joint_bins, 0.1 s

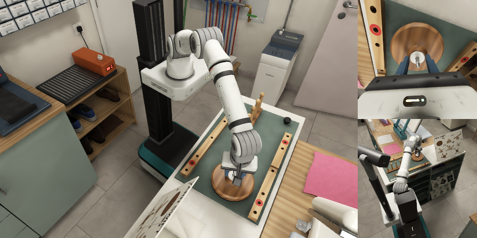R joints 33 57 61 4 70 26, 627 -357 69, -8 13 -99, -87 -49 1, 44. Torso joints 548. Base. Camera 783 -826 820, -47 52 -71, 76 65 -2

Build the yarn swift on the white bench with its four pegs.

128 128 128 128 128 128 111 128 128 128 128
